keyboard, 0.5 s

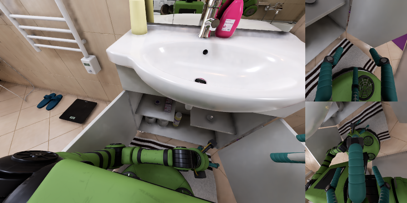R 259 208 29, -22 96 19, 96 25 -13, 102. L 263 558 98, 71 70 10, 63 -55 -55, 74. Camera 659, 0 77 64, 100 0 0

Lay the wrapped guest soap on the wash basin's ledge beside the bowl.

L> a32 f4 w67 k7 q19 l2
